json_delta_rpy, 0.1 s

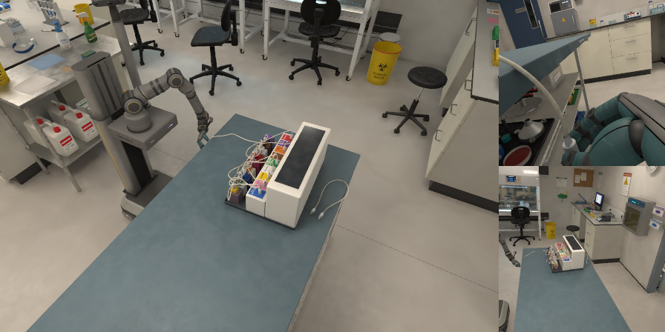R 426 134 760, 81 -24 -53, -26 -96 4, 8, tips 13 28 104, 19 49 105, 5 48 105. Base. Camera 1277 -896 1977, -34 60 -72, 88 48 -1

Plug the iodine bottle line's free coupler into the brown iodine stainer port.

{"arm": {"position": {"x": -0.8, "y": 0.7, "z": 3.4}, "rotation": {"roll": 1.5, "pitch": -0.9, "yaw": 0.0}, "grip": 0.00}}
